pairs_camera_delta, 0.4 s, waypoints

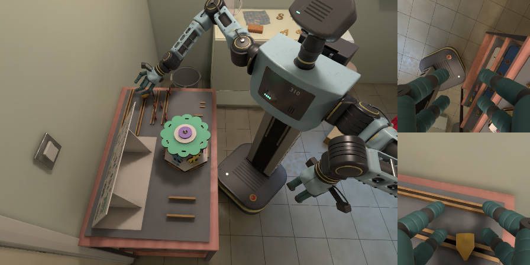R -302 -233 1142, -78 48 39, -23 -81 54, 42, tips 19 -29 131, 19 29 131, -19 29 131, -19 -29 131. L 303 168 639, 0 54 84, -94 28 -18, 33, tips 19 25 131, 19 -25 131, -19 -25 131, -19 25 131. Base. Camera 936, 0 -54 -84

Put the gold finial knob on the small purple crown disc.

R: position x=+2 y=+23 z=+39 rotation rx=-0.1 ry=+0.1 rz=+0.1 grip=-1 thumb thumb_x=+0 thumb_y=+0 thumb_z=+0 index index_x=+0 index_y=-1 index_z=+0 middle middle_x=+0 middle_y=-1 middle_z=+0 ring ring_x=+0 ring_y=+1 ring_z=+0 | L: position x=+0 y=+0 z=+0 grip=+1 thumb thumb_x=+0 thumb_y=+0 thumb_z=+0 index index_x=+0 index_y=+0 index_z=+0 middle middle_x=+0 middle_y=+0 middle_z=+0 ring ring_x=+0 ring_y=-1 ring_z=+0 | base forward=+0 left=+0 turn_left=+0.0
